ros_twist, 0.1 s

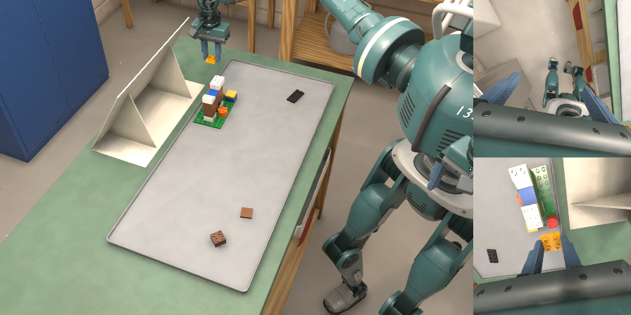R 259 -707 170, 0 1 -100, 59 -81 -1, 31. L 296 192 404, 0 0 -100, 0 -100 0, 110. Base. Camera 908 391 1089, -38 -56 -74, -83 56 0

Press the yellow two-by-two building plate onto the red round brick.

right_twist: {linear: {x: 0.005, y: 0.004, z: -0.053}, angular: {x: 0.00, y: 0.00, z: 0.00}}
right_gripper: {position: 0.000}
left_twist: {linear: {x: 0.000, y: 0.000, z: 0.000}, angular: {x: 0.00, y: 0.00, z: 0.00}}
left_gripper: {position: 0.110}
cmd_vel: {linear: {x: 0.000, y: 0.000}, angular: {z: 0.00}}
